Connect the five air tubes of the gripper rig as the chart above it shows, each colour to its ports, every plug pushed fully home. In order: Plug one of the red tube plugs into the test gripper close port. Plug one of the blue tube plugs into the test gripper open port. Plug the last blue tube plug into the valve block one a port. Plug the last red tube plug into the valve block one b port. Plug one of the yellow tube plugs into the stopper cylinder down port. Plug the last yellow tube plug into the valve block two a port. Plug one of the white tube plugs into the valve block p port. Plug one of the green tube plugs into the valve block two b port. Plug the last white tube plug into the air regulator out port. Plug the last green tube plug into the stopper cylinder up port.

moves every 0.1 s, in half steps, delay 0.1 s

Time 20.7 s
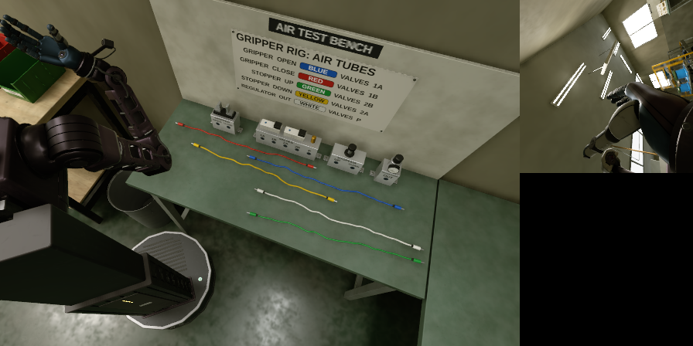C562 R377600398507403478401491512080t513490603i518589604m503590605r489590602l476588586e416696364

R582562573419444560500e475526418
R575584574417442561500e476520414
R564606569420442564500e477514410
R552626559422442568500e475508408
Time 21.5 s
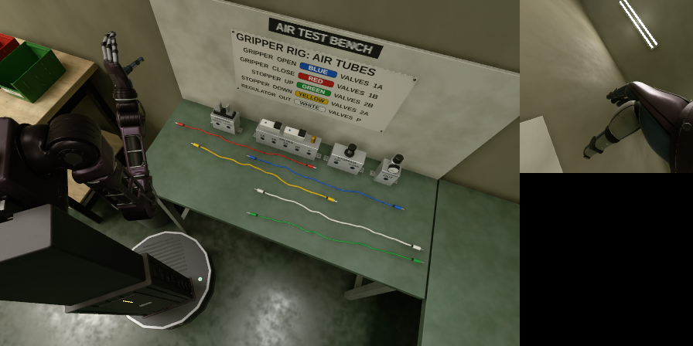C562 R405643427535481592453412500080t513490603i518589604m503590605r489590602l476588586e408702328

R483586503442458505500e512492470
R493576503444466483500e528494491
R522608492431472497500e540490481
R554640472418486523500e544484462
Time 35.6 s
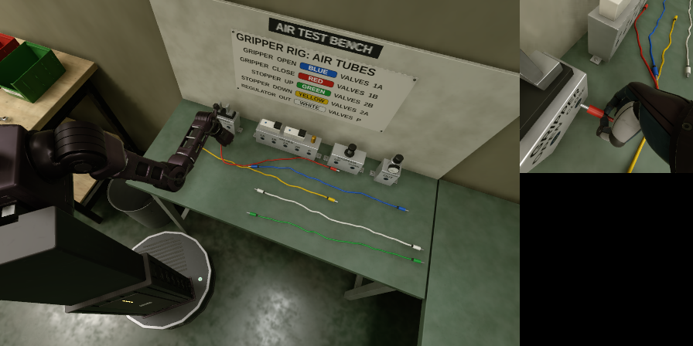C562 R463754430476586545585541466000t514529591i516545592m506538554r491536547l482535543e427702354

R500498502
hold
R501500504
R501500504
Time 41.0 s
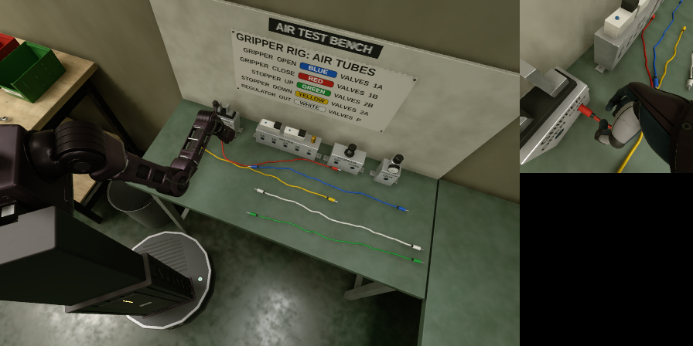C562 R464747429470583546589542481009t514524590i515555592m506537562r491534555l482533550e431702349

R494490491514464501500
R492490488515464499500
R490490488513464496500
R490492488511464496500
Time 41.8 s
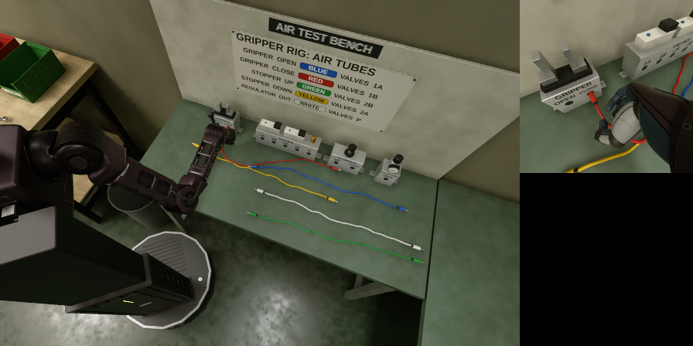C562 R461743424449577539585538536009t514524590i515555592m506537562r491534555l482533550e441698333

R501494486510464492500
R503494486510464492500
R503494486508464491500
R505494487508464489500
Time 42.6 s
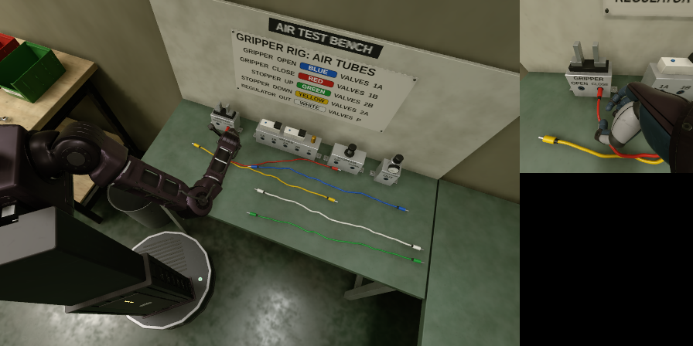C562 R463741418444580521558520579009t514524590i515555592m506537562r491534555l482533550e453689327

R506496489507466485500
R506496489507466485500
R506498489505466483500
R506498489505466483500
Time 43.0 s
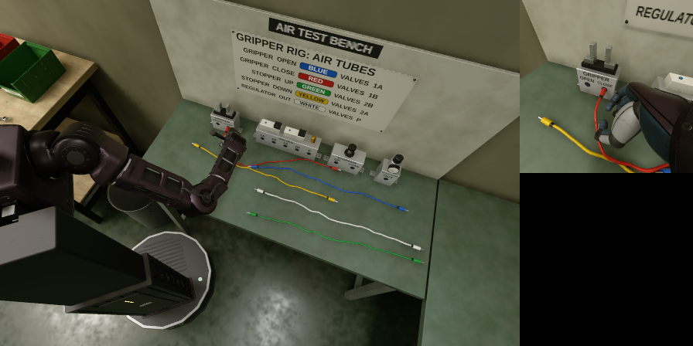C562 R465740415449585511538511592009t514524590i515555592m506537562r491534555l482533550e457685327

R506496489505468483500
R506498489506468481500
R506502489506468481500
R506504491505474483500
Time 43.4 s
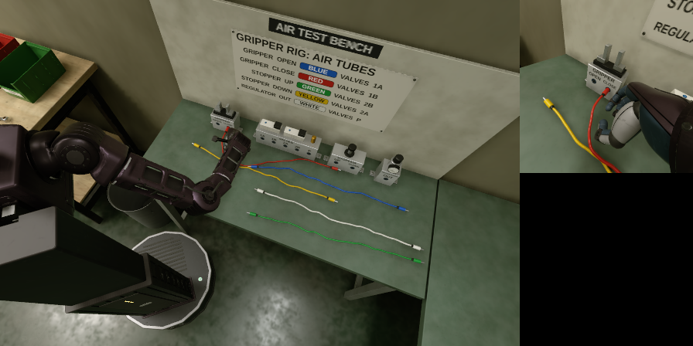C562 R467740412459591504515503599009t514524590i515555592m506537562r491534555l482533550e459683328

R501502496502486490500
R498500498
hold
hold
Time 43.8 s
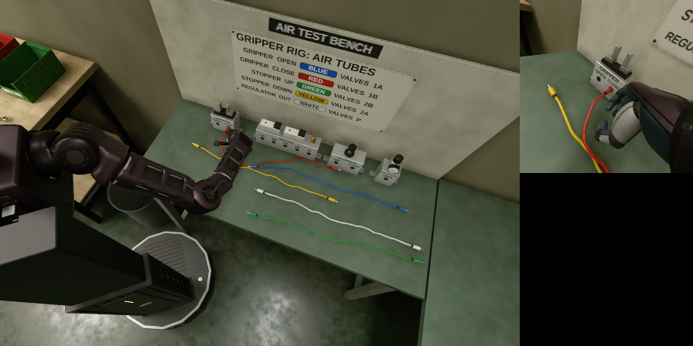C562 R468741411466594501503500600009t514524590i515555592m506537562r491534555l482533550e460682328

hold
hold
R495500503
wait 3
B498498500
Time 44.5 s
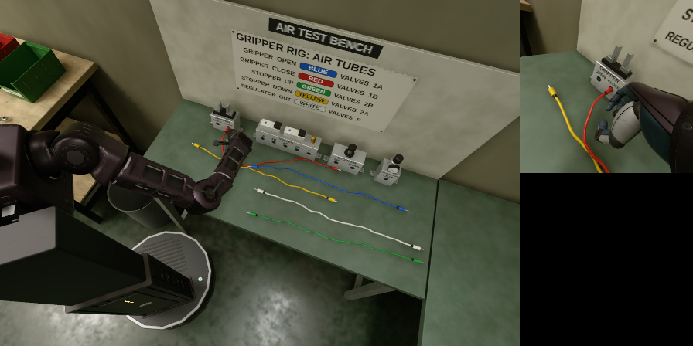C562 R468741411466594501503500600009t514524590i515555592m506537562r491534555l482533550e460683328

B491492500
B480482500
B470472500
B464465500
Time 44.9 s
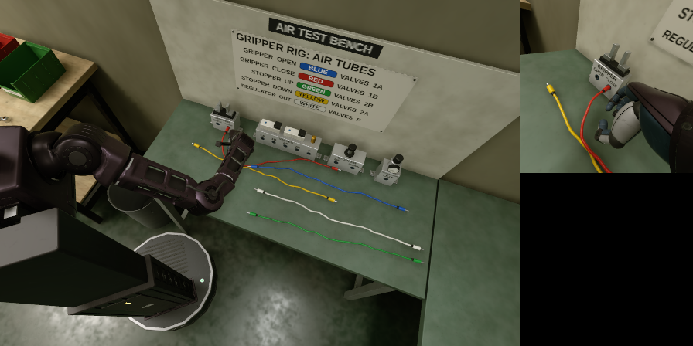C562 R472741409466594501503500600009t514524590i515555592m506537562r491534555l482533550e465683326

R505500495 B460462500
B462464500
B467469500
B475477500
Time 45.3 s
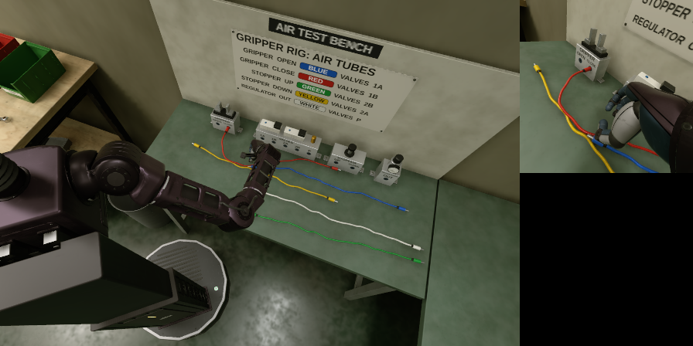C562 R494741398465594501503500600009t514524590i515555592m506537562r491534555l482533550e485682315

B487488500
hold
hold
hold
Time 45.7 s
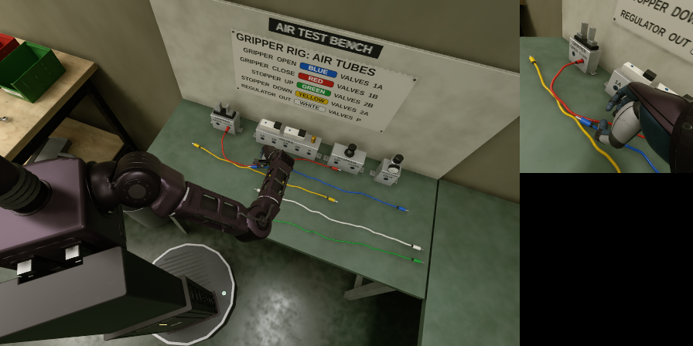C562 R502741393466594501503500600009t514524590i515555592m506537562r491534555l482533550e493682310

hold
hold
hold
hold
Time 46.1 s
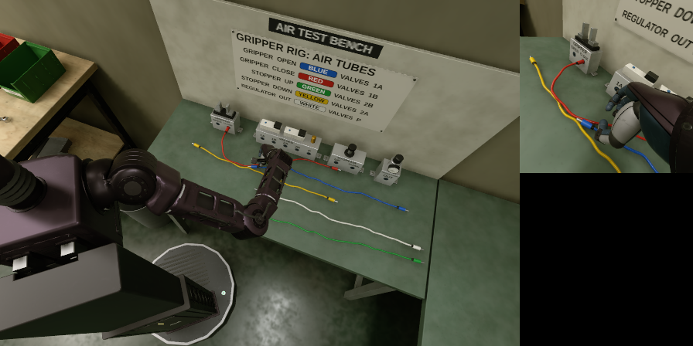C562 R501741393466594501503500600009t514524590i515555592m506537562r491534555l482533550e493682311

hold
hold
hold
R505512507
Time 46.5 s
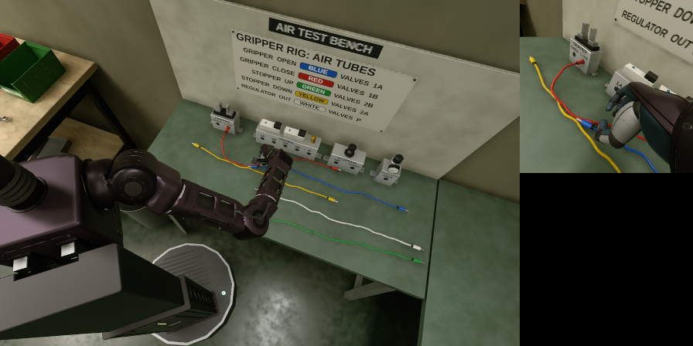C562 R501741394466594501503500600009t514524590i515555592m506537562r491534555l482533550e493682311

R510522512
R509522514
R504514509
R501508504
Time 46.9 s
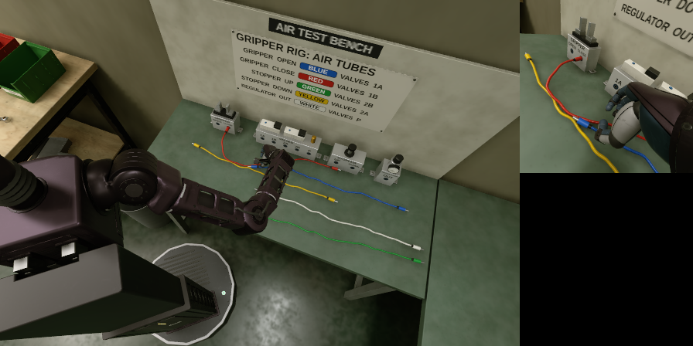C562 R503744395466594501503500600009t514524590i515555592m506537562r491534555l482533550e492684315

R500504502
hold
hold
hold
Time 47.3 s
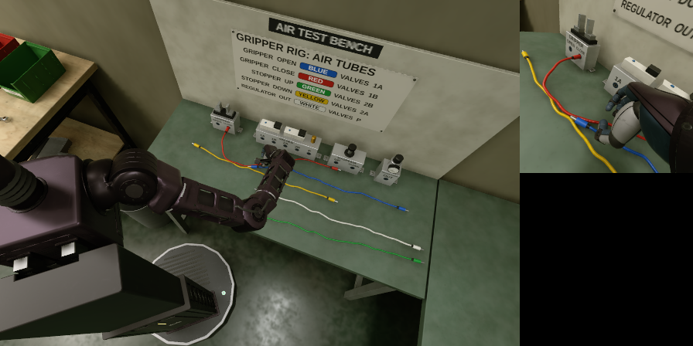C562 R504746396466594501503500600009t514524590i515555592m506537562r491534555l482533550e492684316

R473516501t500502500i500498499l500500499
R453536501t501504499i501495498m500500498r500500498l500500498
R455552501t500501500i500499500m499500500r501500500l501500500
R471558502r500500501
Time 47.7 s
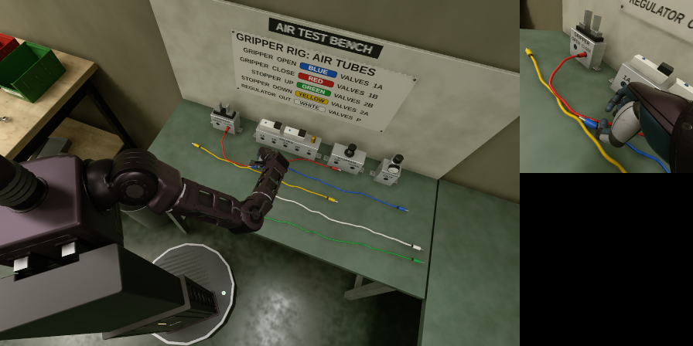C562 R498751396466594501503500600005t515526590i515552591m506537561r491534554l482533549e490686315

R487550502m500500501r500500501l500500501
R494536501
R498520500
hold
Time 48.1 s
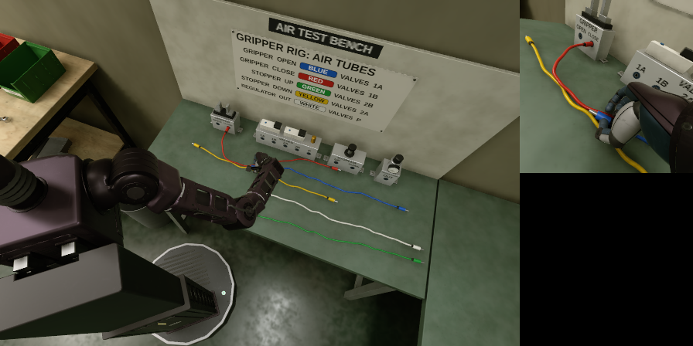C562 R496761396466594501503500600007t514526590i515553592m505537562r492534555l482533550e485691319

R498500500
R498500500
hold
Rt500499501
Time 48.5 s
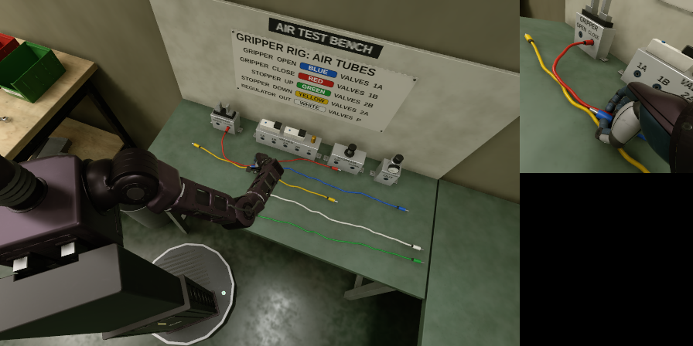C562 R496761396466594501503500600007t514526590i515553592m505537562r492534555l482533550e484691320

hold
Rt500504500i500495500
Rt500504500
Ri501495500
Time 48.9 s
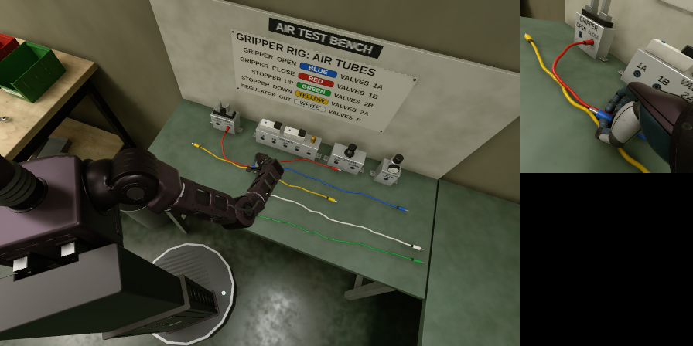C562 R496761396466594501503500600005t514527590i515551592m505537562r492534555l482533550e484691320

Rt500498500i501495500
Ri500496499
Rt500502499i500496498
Rt501508497i501494496m500500497r500500498l501500498
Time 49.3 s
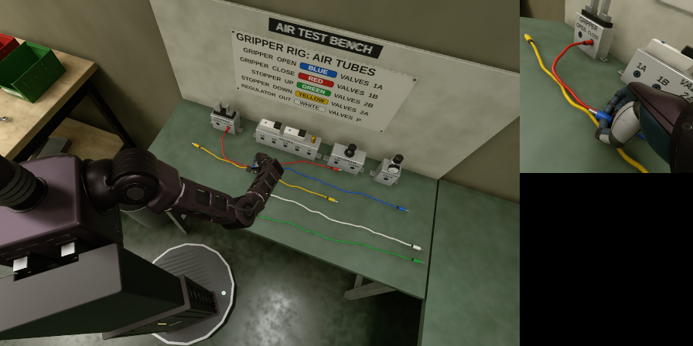C562 R496761396466594501503500600005t514525591i515549592m505537562r492534555l482533550e484691320

Rt501511496i502492495
Rr500500497
Rm500500497l501500498
Ri501492496r500500498
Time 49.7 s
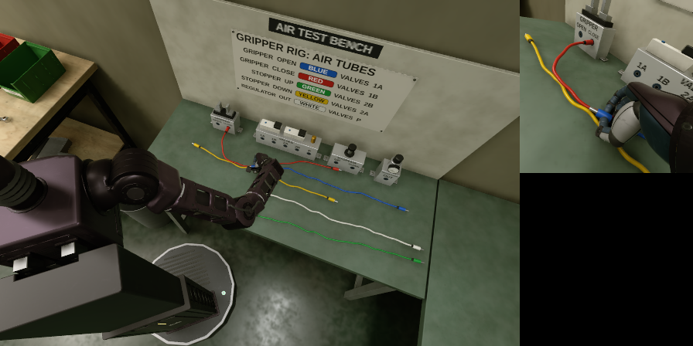C562 R496761396466594501503500600002t515528590i516548591m505537559r492534553l482533548e484691320

Rm500500497r500500498l501500498
Rm500500497r500500498l500500498
hold
Rm500500498r500500498l500500498
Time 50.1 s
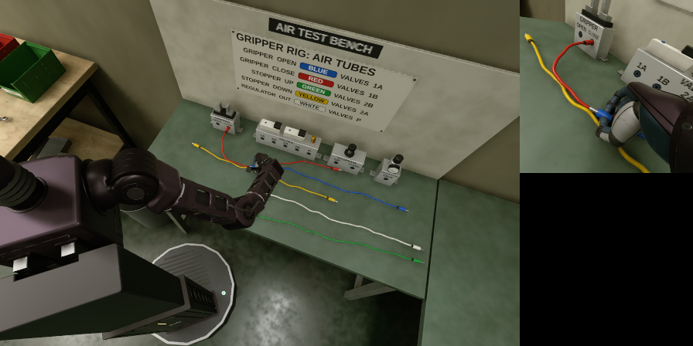C562 R496761396466594501503500600001t515528590i516548592m505537555r492534551l483533546e484691320

hold
R497496504
R498486508m500501499r500501498l500501499
R498482520
R500488541
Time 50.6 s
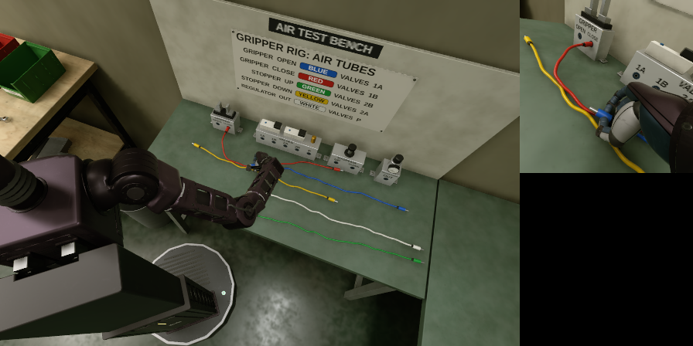C562 R496759397466594501504500600002t515528590i516548592m505537553r492534548l482533544e485691320

R501500549
R499512535
R497516516
R497508504
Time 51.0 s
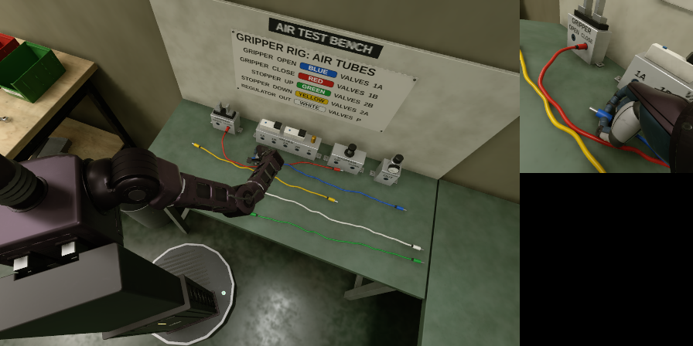C562 R496761405466594501503500600002t515528590i516548592m505538553r492534548l482534543e484691329

hold
hold
hold
Rt501507497i501493496r500501500l500501500
Rt500503499i500497499
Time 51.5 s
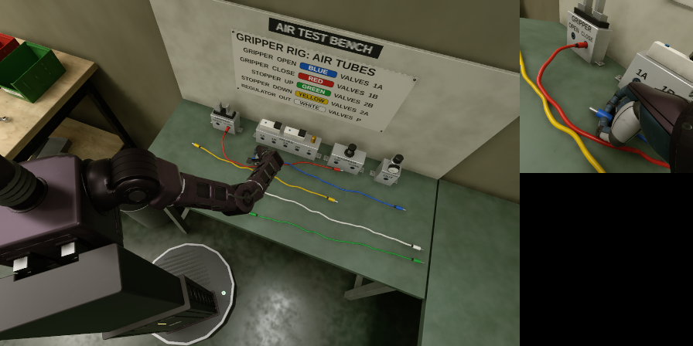C562 R496761406466594501503500600002t515528590i516548592m505538553r492534548l482534543e483691330

Rt500499500i500501500r500499500l500499500
Rt500497500i500503500r500499500l500499500
Rt500496500i500504500
hold
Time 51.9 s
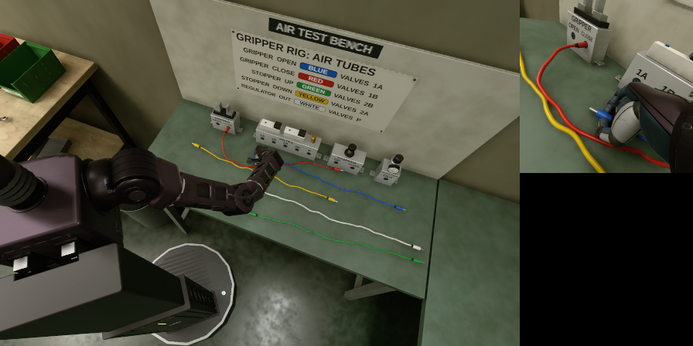C562 R496761406466594501503500600004t515527590i516550592m505538553r492534548l482533543e483691330

Rt500499500i500503500m500499503r500500502l500500501
Ri499502499m500500505r500501504l500500503
R500498500m500500505r500500504
R512498500i499501500m500500505
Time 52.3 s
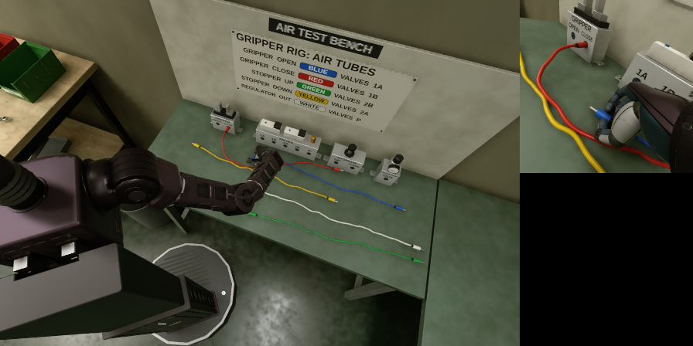C562 R496761406466594501503500600008t515524590i515554592m505537556r492534550l482533545e483691330

R523500498m500499504r500500502l500500501
R518504500m500499503l500500501
R506508499r500500502l500500501
R500506500m500500501r500500503l501500503
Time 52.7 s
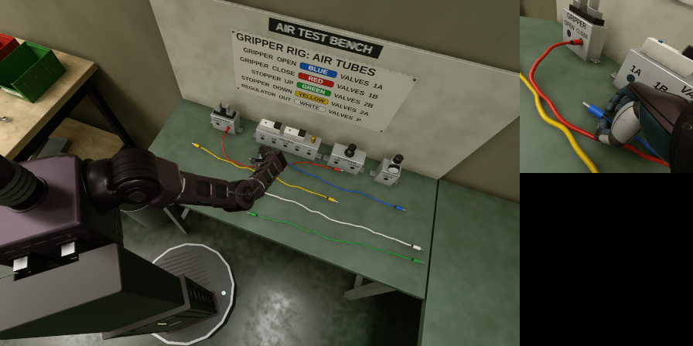C562 R500762405466594501503500600008t515525590i515554592m505536561r492534553l482533547e484690333

hold
Rt498501500
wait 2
R494504499
hold
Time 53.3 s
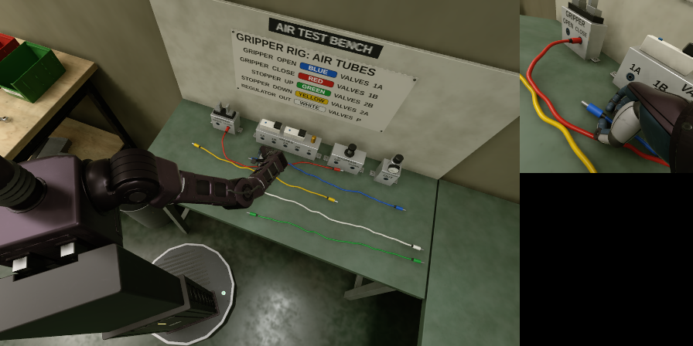C562 R500762406466594501504500600008t516524591i515554592m505536562r492534556l482533550e483690334

Rt497501500
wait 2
Rt499505500i500495500
Rt500505500i501495500
R496504499i501495500
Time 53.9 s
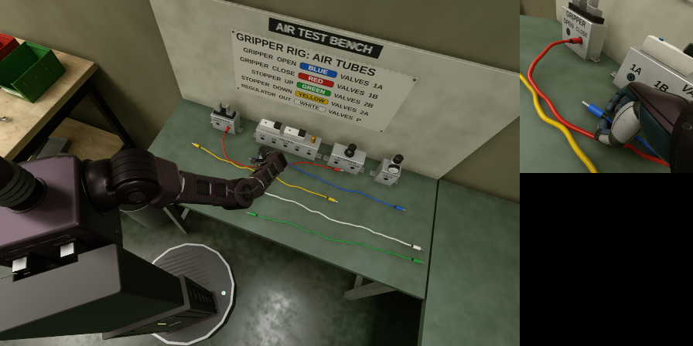C562 R500762406466594501504500600008t515524591i515554592m505536562r492534556l482533550e483690334

Ri501495500
Ri500495500
Rt499498500i500495500
Ri500495500
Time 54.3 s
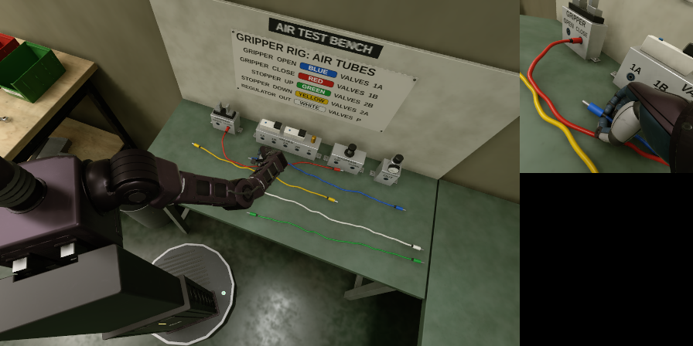C562 R500762405466594501504500600002t515527591i516547592m506536562r492534556l482533550e483690334

Rt500503498i501497498r500500499
Rt500508497i501495496m500500498r499500497l500500498
Rt501512495i502492494m500500497
R496492499500504500500t500511496
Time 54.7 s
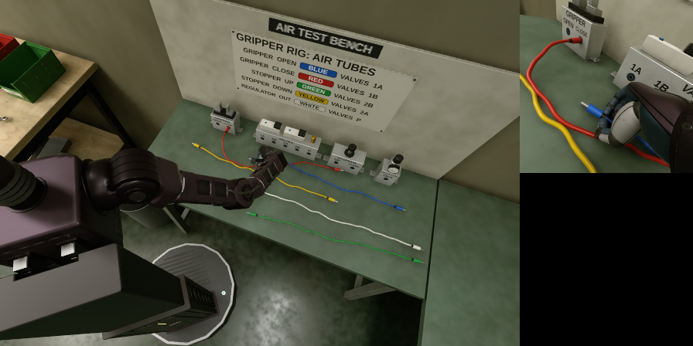C562 R500762406466594501503500600001t515526590i516544591m506536562r492534555l482533549e483690334

R496476499502508502500m500500497r500500498l500500498
R496462499503514507500r500500498
R494454497502524511500t500507498i501494497m500500497r500500498l501500498
R489454496501532515500t500506498i501495498r500500498l501501498
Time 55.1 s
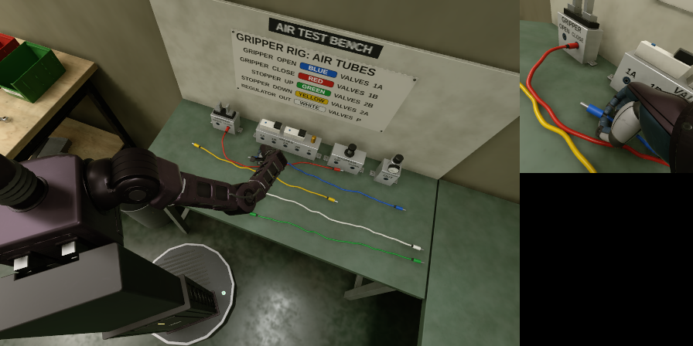C562 R500758406464593503509500600000t515528590i516544591m506536558r491534552l482533547e485690329

R483458493503534515500t500508498i501494497m500500497r500500498
R473468491503534515500t501509496i502492495r500501498l500500498
R463478489503534517500t501510496i502491495m500500498r500501498l500500498
R456488485503534517500t501511495i502490494m500501498
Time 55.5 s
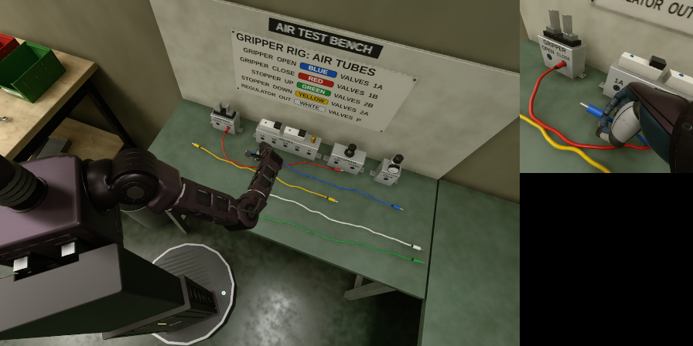C562 R497749404457589514533501595000t515528591i516544592m506537555r492534549l482534545e486690317

R454496485501534515500r500501498l500501499
R452498485501534515500
R452500485503532515500t501509496i502491495r500501499
R462500488502524511500t501506498i501494497
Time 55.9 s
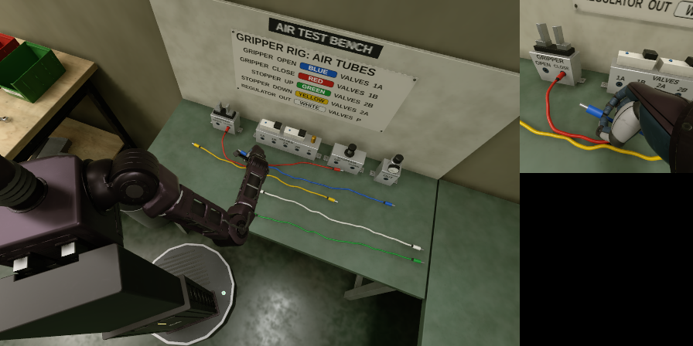C562 R487748402452584527555505583000t515528591i516544592m506538553r492535547l482535543e478695307

Rt500505498i501495497
R494500499500502502500
Rm500500501r500500501
Rl500500501
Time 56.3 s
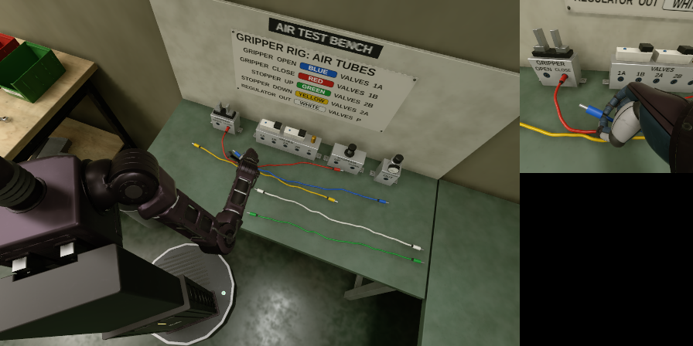C562 R483747400451581533563507577000t515528591i516544592m506538553r492536547l482535543e471699304

hold
B501501500
R498500502 B505506500
B514516500
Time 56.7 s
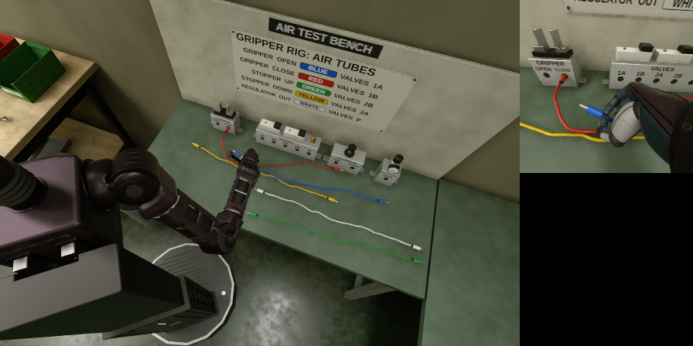C562 R483747400451581533563507577000t515528591i516545592m506537554r492536548l482535544e471699304

B524527500
B532536500
B536541500
B537543500
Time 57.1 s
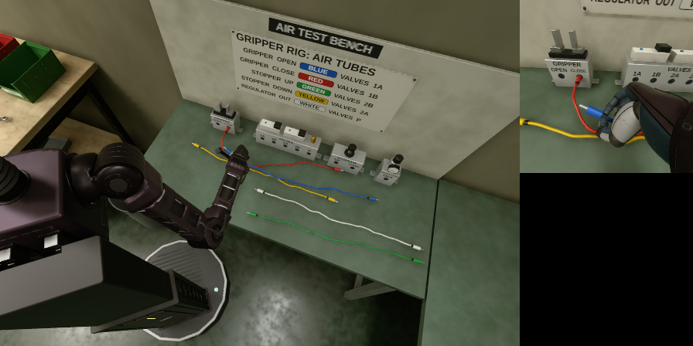C562 R470748406451581533563507577000t514528591i516545592m506537554r492536548l482535544e457699310

B535540500
B530534500
B522526500
B512515500
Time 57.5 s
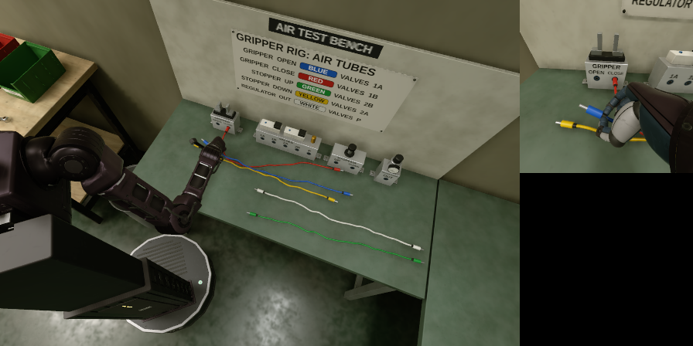C562 R448748415451581533563507577000t514528591i516545592m506537554r492536548l482535544e436698319

hold
hold
hold
hold
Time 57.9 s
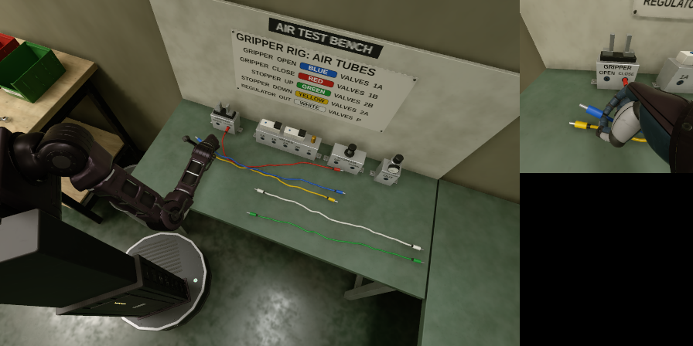C562 R444748416451581533563507577000t514528591i516545592m506537554r492536548l482535544e432698320

hold
hold
hold
hold
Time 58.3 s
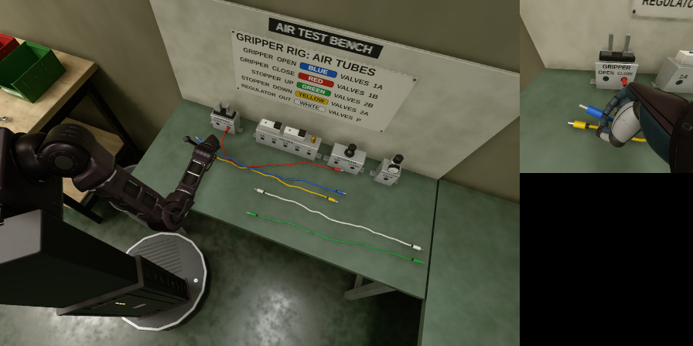C562 R443748416451581533563507577000t514528591i516545592m506537554r492536548l482535544e432699320

hold
hold
R498500508496514501500
R499500514492528500500
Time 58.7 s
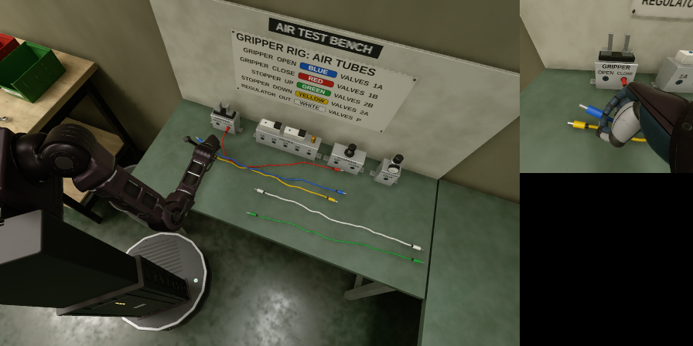C562 R444748416451581533563507577000t514528591i516545592m506537554r492536548l482535544e432699320

R499500514490534500500t500506497
R502500513489536502500t501507497i502493496e453522523
R502502513489536502500t501508496i502492495m500500499r500500499l500500499e465516524
R502502513490536500500t501509496i501491495e470512527
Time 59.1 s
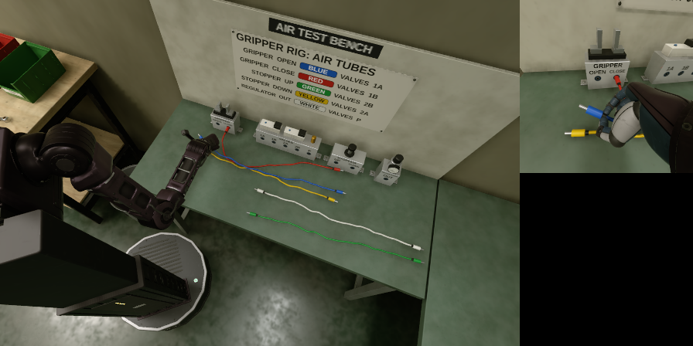C562 R445748419458583538579513560000t514528591i516545592m506538554r492536548l482535544e422704325

R502502513492536500500t501510495i499491494e465512532
R500502512491534502500t501509496i498492495
R500504512489534502500i501491494
R502504513490534500500t502511495i501490493
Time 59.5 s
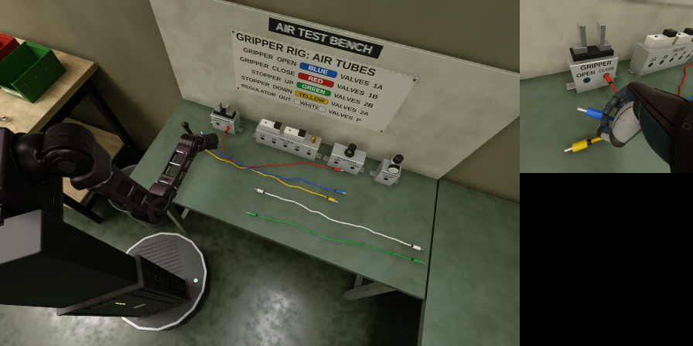C562 R446749422467585542591517537000t513529590i517544592m506537553r492536547l481535543e414706331

R502504513490534500500
R502504513490534500500
R500504512489536502500
R500504510489536502500
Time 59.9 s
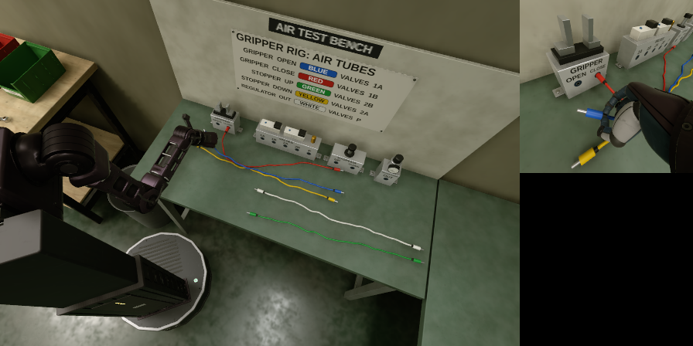C562 R447750424477587543597520512000t513529590i517544592m506537553r492536547l481535543e405708340

R502506511490534500500
R502506511490534500500
R502504513489536502500
R502504513489534502500
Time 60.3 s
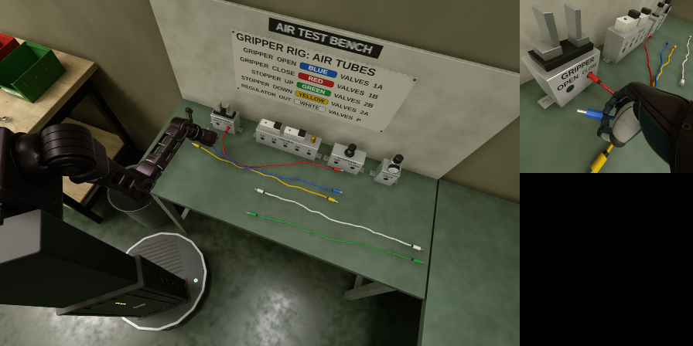C562 R448751427487590541597521485000t513529590i517544592m506537553r492536547l481535543e399707351

R503506515492524500500
R505508517496516499500t502507497i501493496
R504504511498508500500t502505498i500495497
R501502504500504500500
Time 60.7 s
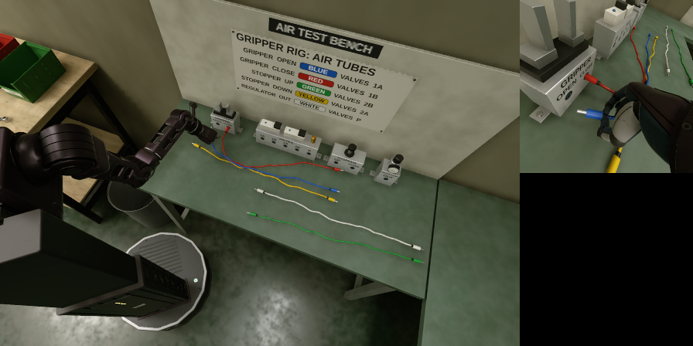C562 R449753430493592538592521465000t513529590i518544592m506537553r492536547l481535543e398704361

Rm500500501l501500501
Rr500500501
hold
hold
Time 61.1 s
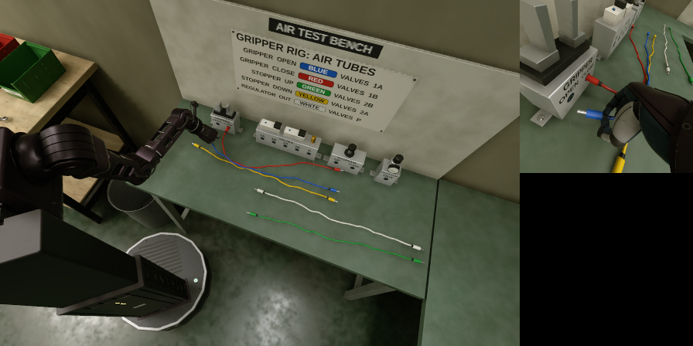C562 R449753431494592538591521464000t513528590i516544592m506537554r492536548l482535544e398703362

hold
hold
R498498498
hold
R498498498
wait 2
R508502502500512500500
R515502507500522500500
R516500513500520500500
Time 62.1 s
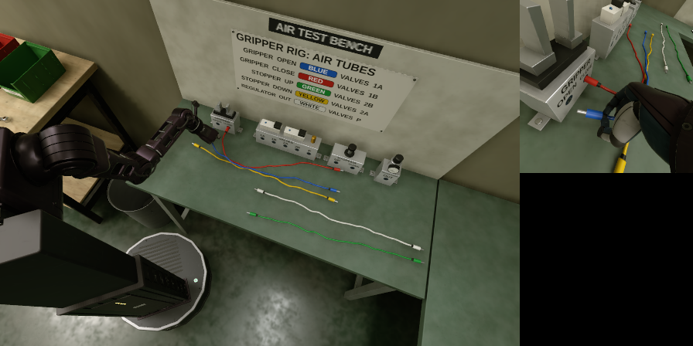C562 R451753431496592538589521459000t513528590i516544592m506537554r492536548l482535544e398703363

R509500514500512500500
R502500509500506500500
hold
R500498500
